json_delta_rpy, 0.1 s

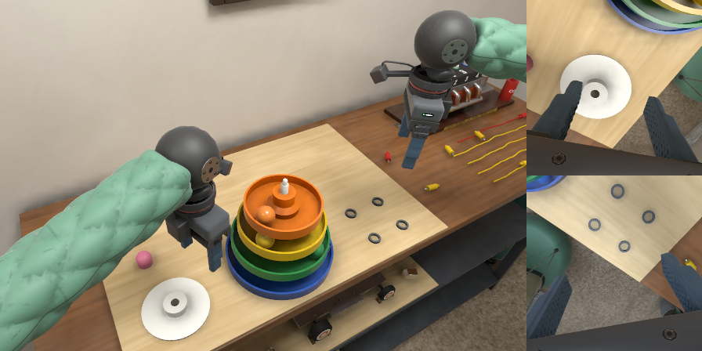R 515 -465 243, 0 0 -100, 50 -86 0, 90. L 681 -74 145, 0 0 -100, -100 0 0, 62. Camera 346 165 686, 48 -57 -67, -75 -66 3

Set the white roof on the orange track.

{"right": {"position": {"x": 0.2, "y": 0.5, "z": 0.1}}, "left": {"position": {"x": 5.1, "y": 15.0, "z": -15.9}}}
